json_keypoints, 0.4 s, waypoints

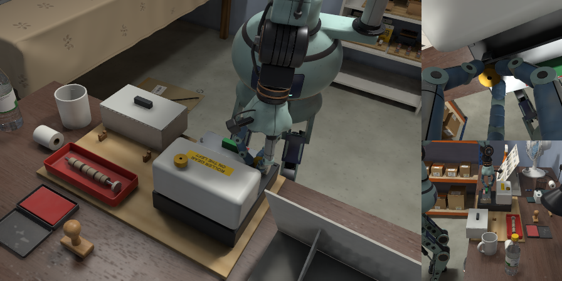R 425 21 117, 9 -2 -100, -89 -44 -8, 19, tips 0 -19 147, 14 5 145, -9 16 145. Base. Camera 997 74 648, -73 -20 -65, -30 95 5
{"arm": {"points": [414.3, 23.4, 236.9, 442.9, 30.0, 118.9, 408.0, 12.8, 115.9], "thumb": [0.0, -18.9, 146.6], "index": [14.2, 5.1, 144.8], "middle": [-9.1, 16.2, 145.2]}, "base": [0.0, 0.0, 0.000]}

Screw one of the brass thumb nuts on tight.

{"arm": {"points": [413.4, 26.0, 237.8, 443.2, 33.0, 119.9, 406.1, 15.0, 116.8], "thumb": [0.0, -21.1, 146.6], "index": [16.7, 6.1, 145.0], "middle": [-10.9, 17.4, 145.1]}, "base": [0.2, -0.4, 0.000]}
